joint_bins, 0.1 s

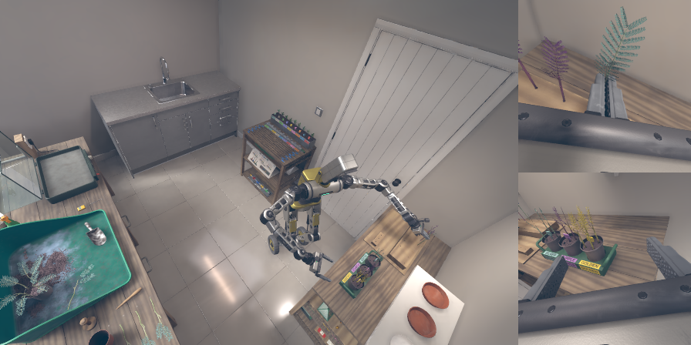R joints 101 66 -113 97 -3 20 -89, 568 -209 187, 61 75 -26, 77 -63 0, 110. L joints 78 76 -86 72 31 -36 -112, 575 655 140, 73 54 -42, 59 -80 0, 3. Torso joints 385. Base. Camera 805 -892 1475, -62 30 -73, 33 94 11

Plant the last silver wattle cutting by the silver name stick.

128 128 128 128 128 128 128 255 134 131 132 138 133 118 121 14 128 128 128 128
